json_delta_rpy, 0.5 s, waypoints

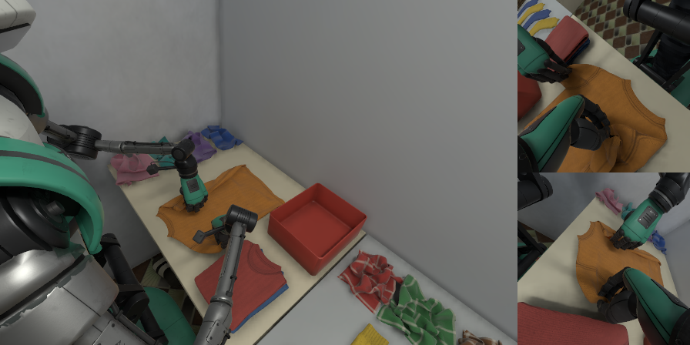R 367 -122 39, -1 -11 -99, 19 98 -11, 0, tips 16 43 122, 20 58 124, 4 58 124, -13 55 122, -28 57 109. L 365 86 45, 4 41 -91, 10 90 42, 0, tips 16 -45 122, 20 -58 125, 4 -55 124, -13 -53 122, -28 -55 109. Base. Camera 110 -499 707, 55 54 -63, 74 -67 8

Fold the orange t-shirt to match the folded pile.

{"right": {"thumb": {"thumb_x": 1.4, "thumb_y": 11.4, "thumb_z": -4.8}, "index": {"index_x": 0.0, "index_y": -7.4, "index_z": -2.4}, "middle": {"middle_x": 0.2, "middle_y": -1.6, "middle_z": -0.5}, "little": {"little_x": 0.1, "little_y": 0.8, "little_z": 0.0}}, "left": {"position": {"x": -0.3, "y": -2.8, "z": -4.5}, "rotation": {"roll": 0.1, "pitch": -0.2, "yaw": -0.2}, "grip": 0.01, "thumb": {"thumb_x": 1.1, "thumb_y": -7.4, "thumb_z": -3.0}, "index": {"index_x": -0.2, "index_y": 8.0, "index_z": -2.6}, "middle": {"middle_x": 0.2, "middle_y": 1.7, "middle_z": -0.7}, "ring": {"ring_x": 0.0, "ring_y": -1.0, "ring_z": 0.0}, "little": {"little_x": 0.0, "little_y": -1.0, "little_z": 0.0}}, "base": {"forward": 0.0, "left": -0.2, "turn_left": 0.0}}
